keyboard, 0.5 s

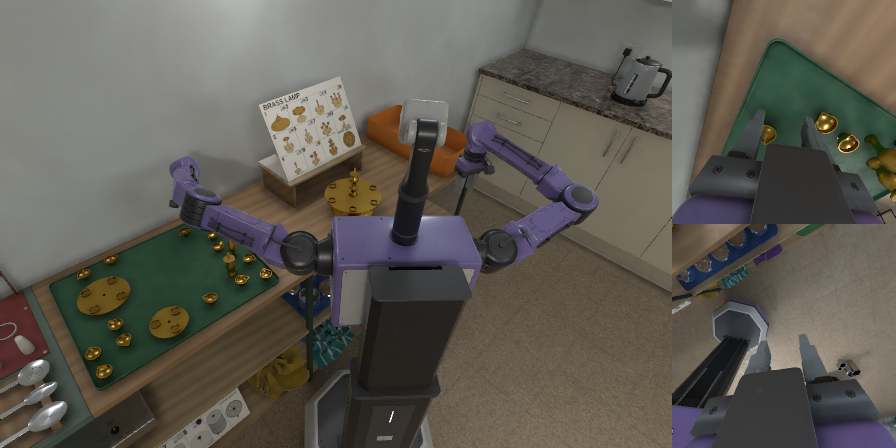R 473 804 1102, 0 100 0, 88 0 47, 42. L -468 966 1089, 0 100 0, 87 0 -49, 53. Base. Camera 1832, 3 67 74, 100 -4 0

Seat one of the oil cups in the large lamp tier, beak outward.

L> a34 f1 s22 q2
